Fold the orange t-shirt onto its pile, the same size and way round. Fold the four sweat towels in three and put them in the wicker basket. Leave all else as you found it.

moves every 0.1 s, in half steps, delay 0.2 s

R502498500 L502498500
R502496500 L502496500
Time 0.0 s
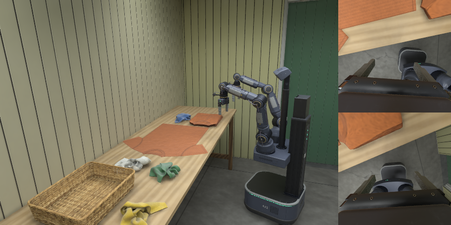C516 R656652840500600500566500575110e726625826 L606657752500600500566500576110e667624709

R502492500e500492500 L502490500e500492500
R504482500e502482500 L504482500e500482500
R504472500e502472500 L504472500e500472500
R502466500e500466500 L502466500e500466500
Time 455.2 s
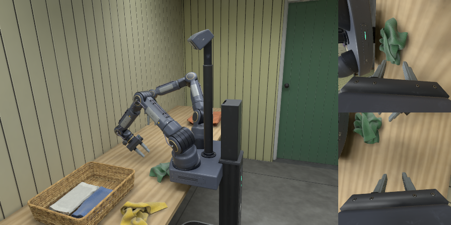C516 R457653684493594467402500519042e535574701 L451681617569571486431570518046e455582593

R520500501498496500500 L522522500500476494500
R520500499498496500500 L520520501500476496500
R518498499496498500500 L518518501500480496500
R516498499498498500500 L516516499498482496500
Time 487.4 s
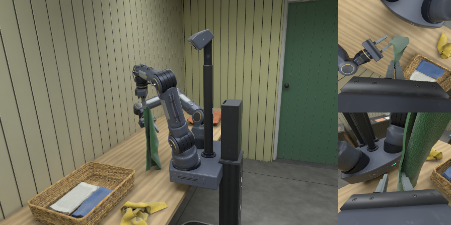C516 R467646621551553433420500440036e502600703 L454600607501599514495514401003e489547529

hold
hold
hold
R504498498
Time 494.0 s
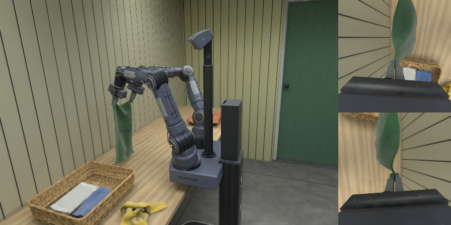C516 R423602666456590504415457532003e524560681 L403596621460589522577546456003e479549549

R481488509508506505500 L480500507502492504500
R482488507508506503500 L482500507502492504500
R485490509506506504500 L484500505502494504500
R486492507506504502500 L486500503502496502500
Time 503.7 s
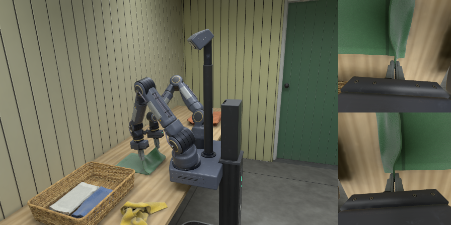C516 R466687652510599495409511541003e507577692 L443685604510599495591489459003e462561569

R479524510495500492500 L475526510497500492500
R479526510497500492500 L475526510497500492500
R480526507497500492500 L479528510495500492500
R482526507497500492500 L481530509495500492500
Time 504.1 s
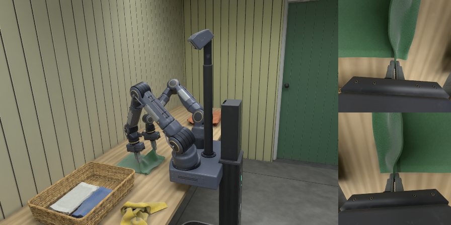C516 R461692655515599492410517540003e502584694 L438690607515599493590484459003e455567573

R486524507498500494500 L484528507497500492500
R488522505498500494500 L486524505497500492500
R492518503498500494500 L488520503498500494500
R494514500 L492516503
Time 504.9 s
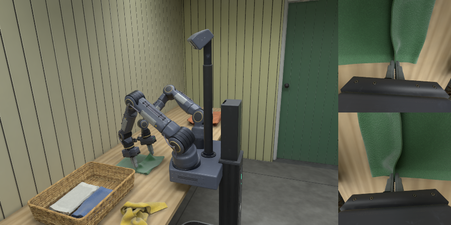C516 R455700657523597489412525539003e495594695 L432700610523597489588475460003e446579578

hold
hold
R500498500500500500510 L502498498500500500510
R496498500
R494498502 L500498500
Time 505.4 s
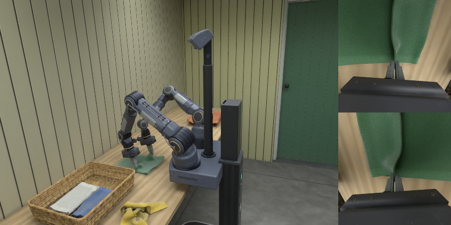C516 R455700657524597489412526539003e494595695 L431700610523597489588474460003e445580578

R494498502500502500516 L498498500500500500519
R494498502 L498498500
R492498503500500500508 L498500500500500500508
R492498503 L498500500
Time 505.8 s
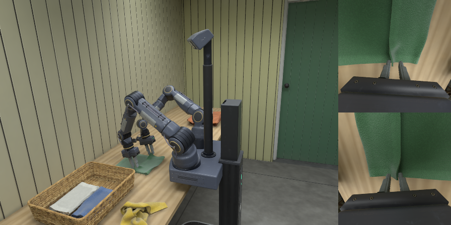C516 R454700658524597489412526540022e494595695 L431700610523597489588474460022e445580578

R490498503500500502500 L494496502
R475488510502502506500 L477488510502500504500
R455480519505500510504 L459480519505500510504
R444474524507500512500e496502496 L448476524505498512500
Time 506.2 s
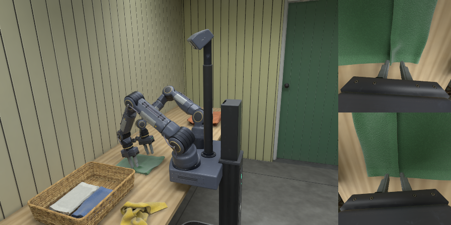C516 R452700659523597489412525540030e494596695 L430699611523597489588474460030e445581578

R444472524505498510504e494504496 L448474526505498510505
R446472526505498510500e492504495 L448474528505498510500
R444472526505498510504 L446476530505498510503
R446480526505500510500 L448482530503500510500
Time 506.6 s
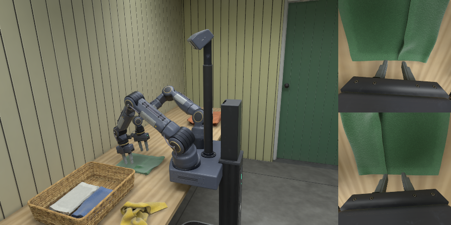C516 R440695664516598493410518540038e493596694 L419695616516598493590482460039e445581578

R446486526503498510500 L448490530503500510500
R446498524503498508500 L450500528503500508500
R444508524502500506500 L448508526504500506500
R448518524504502506500 L448516524504500506500
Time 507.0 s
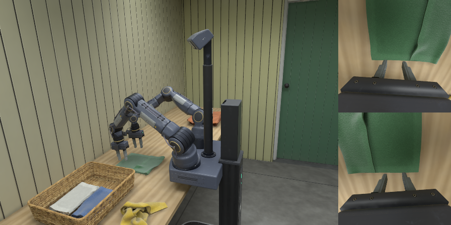C516 R429691670510599495409511539042e491597693 L408692623510599495591489460042e444583580

R452522524504500506500 L449522522502500506500
R461520517502500506500 L463522517500500506500
R475516512 L477516510
R488508505 L490508505502500502500
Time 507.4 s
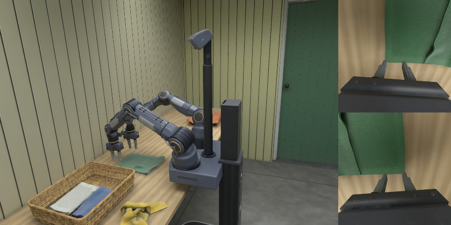C516 R418695675506600497408507540042e485603690 L397696628507600497591493460042e441592583

L498502500
hold
hold
R498510500 L500508498500498502500
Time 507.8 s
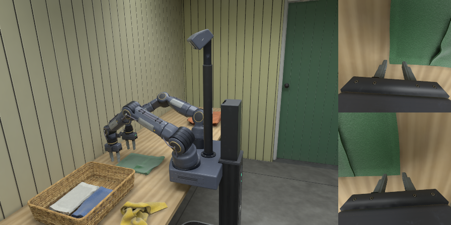C516 R415697676505600497409506540042e483606689 L395697629505600498591494460042e440596585

R496520500500502502500 L498520498
R494528498 L496526498500496500500
R494528500502502500500 L496526498
R494524498502502500500 L498524500500498500500
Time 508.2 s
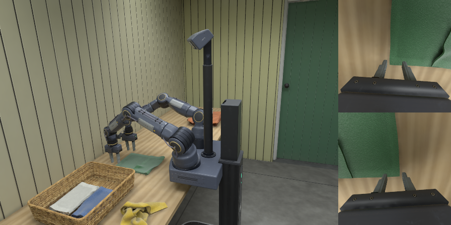C516 R414700676504600497409505541042e482608689 L394700629505600498592495461042e439597585

R496518498 L498518500500498502500
R498510498 L498510500
L500504498
hold
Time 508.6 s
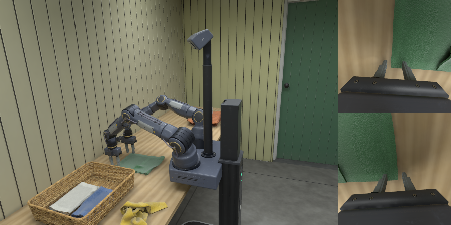C516 R413705677505600498409505542042e480611687 L393705629505600498593495463042e438601586

hold
R502498500
R502502500 L502500500
R502504500 L502502500
R502506498 L504506498
R502506498 L502506498
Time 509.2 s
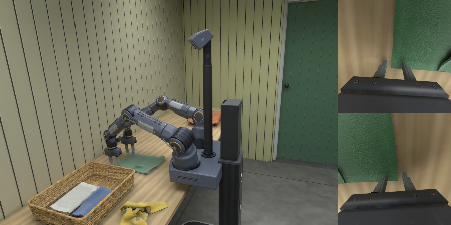C516 R413706676505600498409505542042e480612687 L393705629504600498593495463042e438602586

R502506498 L502506498
R502504500 L502504498
R502504500 L502504498
R502504500 L502506498
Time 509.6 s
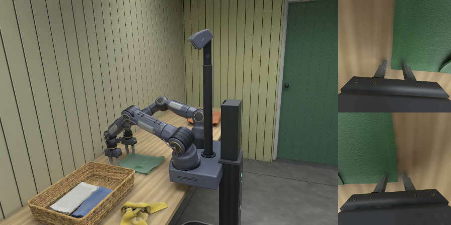C516 R413707676505600498409505542042e480613687 L393707629504600498593495463042e438603586

R502506500 L502506500
R502506500 L502506498
R502506500
R504506498500500500494 L504504498500500500494
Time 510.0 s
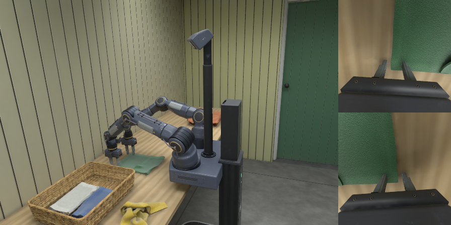C516 R413708676505600498409505542042e480614687 L393708629504600498593495463042e438603587

R506506498 L506504498
R508504497500500500488 L508506497500500500488
R510504495 L510504495
R512504495500500502483 L512504495500500500483
R508504497 L508504495
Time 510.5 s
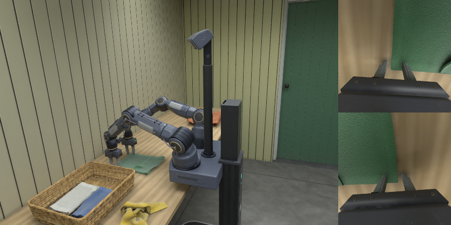C516 R413708676505600498409505542041e480613687 L393708629505600498593495463042e438603586

R508506497500500500492 L508504495500500502490
R510504495 L510504495500500500490
R512504495500500500491 L510504495500500500492
R516504493502500500491 L516504493500500500492
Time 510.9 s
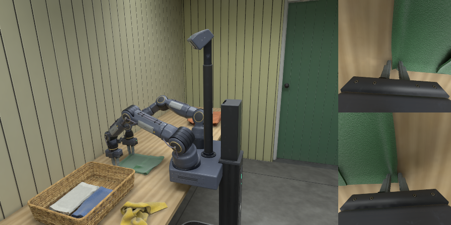C516 R414708676504600498409505542019e481612688 L395708628504600498593495463017e438602586

R518506493502500500495 L516504493
R514504495500500500495 L514504493500500500495
hold
hold
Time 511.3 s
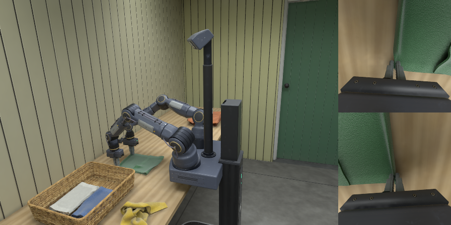C516 R416708674504600498409504542005e481611688 L397708628504600498593495463007e438600586

hold
R506506500500500498490
hold
R506504500
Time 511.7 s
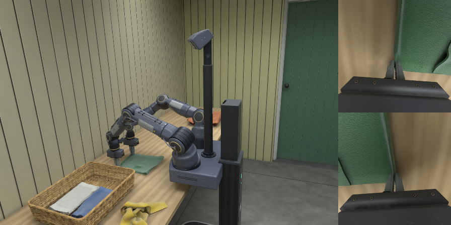C516 R417708674504600498409504542004e482610689 L398708627504600498593495463004e439599586

hold
hold
R506506500
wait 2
R506500500502500500500 L504500496
R508496499 L506494496
R508488497 L506488496500502502500
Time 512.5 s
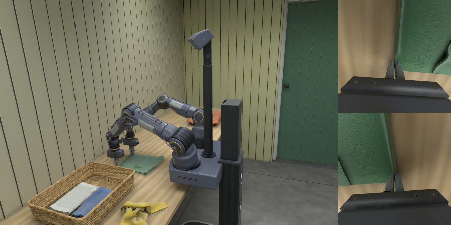C516 R417708674504600498409505542004e482610689 L398708627504600498593495463004e439599585

R508480497502500502500 L506482496
R508472495 L508476493500502504500
R510468495502498504500 L510470493
R512466493 L512468493500502504500
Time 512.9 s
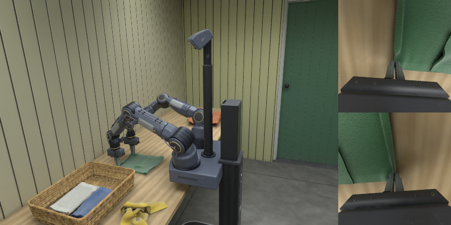C516 R418705674503600499409504542004e483608689 L399705627504600498593496462004e439597585

R514464495502498504500 L514466493502502504500
R518462493 L515464491502502504500
R519464491502500504500 L517466491502502504500
R521466490502500504500 L519468489500502504500
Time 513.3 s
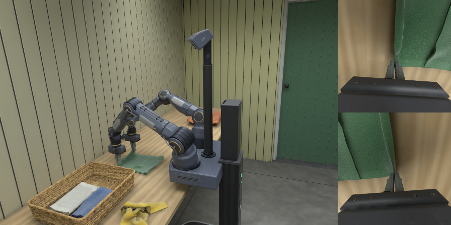C516 R420698673501600500409501541004e486602690 L401699626501600500592499461004e442590583

R521470490502498504500 L519472489500502504500
R523470488502498506500 L521472488502500506500
R527472488502500506500 L525474488502500506500
R531472486502500506500 L529472486502500506500
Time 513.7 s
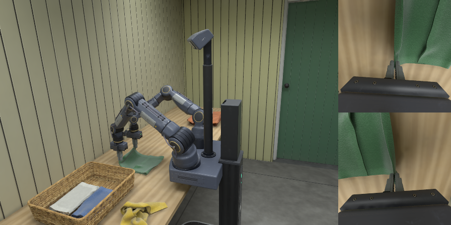C516 R424691671498600501409498540004e490594690 L405692624498600501592502460004e445582580

R533472486502500504500 L531474486502500506500
R535474483502500504500e526470502 L533476484502500506500
R537476483502500506500e528472502 L533476484500500506500
R539478483502500506500 L535478483500500506500
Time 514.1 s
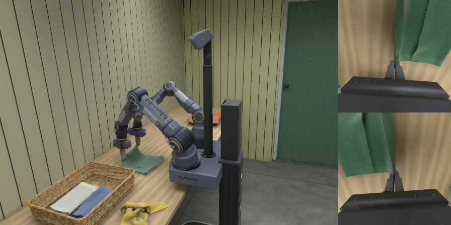C516 R430686668494600503409494540004e495586690 L410687621494600503592507461004e450574577

R539478483502500506500 L537480483502500506500
R537482483502500506500 L537484483502500504500
R539486481502500506500 L535488481502500504500
R539490481504500506500 L535492483502500506500
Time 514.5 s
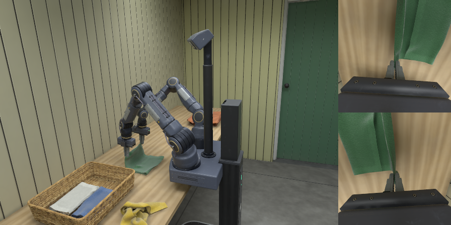C516 R438682665490599504409489540004e502580690 L417683618490599504591511461004e456568575

R537494483504500506500 L535496483503500508500
R535500483502500506500 L533500484503500508500
R537504483503500508500 L535504483503500508500
R539510483505500510500 L535508483503500510500
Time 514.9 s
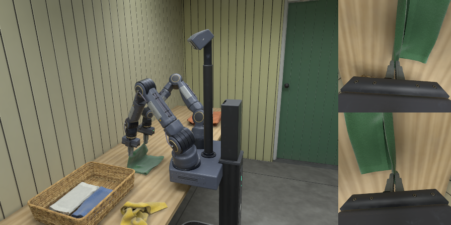C516 R445680661486599507410485540004e506573688 L424682615486599506591515461004e462562573

R539512483505500510500 L535512483505502510500
R537516481505500510500 L535516483505500510500
R533518484505500508500 L533516484503500510500
R533520486505500508500e491498491 L533518484503500510500
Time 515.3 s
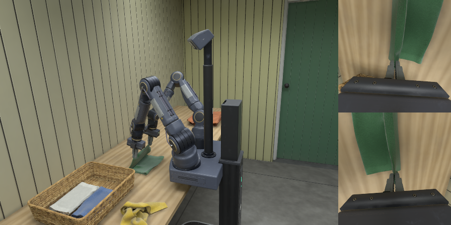C516 R453682658480598509411478540004e509569685 L431684612480598509589522461004e468559575

R531520486505500510500 L529518486503500508500
R531522486503500508500 L527520486503500508500
R527522486502500506500 L525522486503500508500
R525524488502500506500 L523524488502500506500
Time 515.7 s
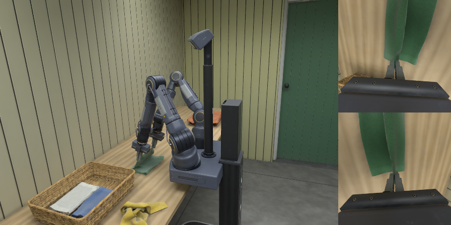C516 R459687655474596512412471538004e507568682 L438688609474596511588528462004e475559582

R523526490502500506500 L521524488502500506500
R519526491502500506500 L519524491
R517526491 L517524491502500504500
R516526493502500504500 L516524493502500504500
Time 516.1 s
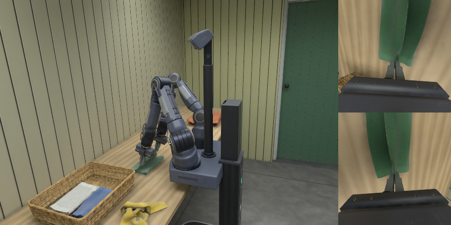C516 R464692653470595513413468538004e503571682 L442693607470594513587533462004e482562592

R514522495502500504500 L513522491502500504500
R512520495502500504500 L512518493500500504500
R512518493 L510516493500500504500
R510516495502500502500 L508514495
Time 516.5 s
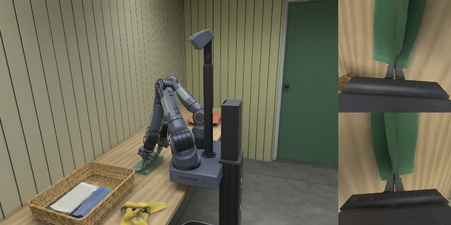C516 R467697651468594514414465538004e498577684 L445698606468594514586535463004e486567600

R506512496 L506512496502500502500
R504510496500500502500 L504510496
R504506498 L504506496500500502500
hold
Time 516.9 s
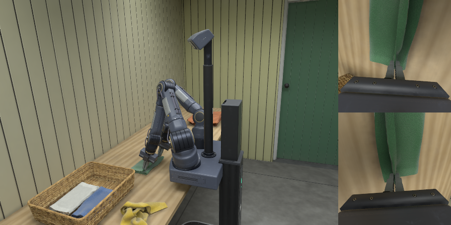C516 R468701650467593515415464537004e495582685 L446701605466593515585537463004e489571605

L502500498
hold
hold
R502500498502500502510 L504498498500500500510
R506498498 L506498496
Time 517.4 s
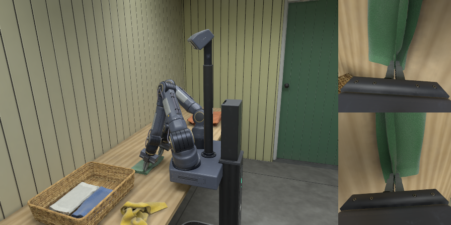C516 R469702650466593515415463537004e494583686 L446702605466593515585537463004e489573606

R508498495 L508498495
R510498495500502500518 L510498493500500500518
R510498495 L512498493
R510498495500500500511 L512498493502502500509
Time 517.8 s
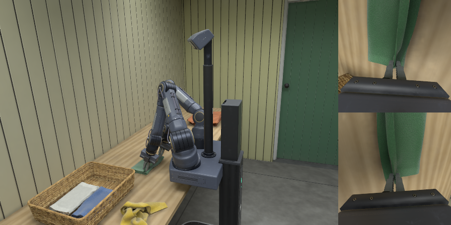C516 R470702650466593515415463537012e494583686 L447701604466593515585537463015e490573606

R510498495 L512500495
R512498493 L514500493
R523496488498500494500 L525496488496500494500
R535492483495500486500 L537492483493500486500
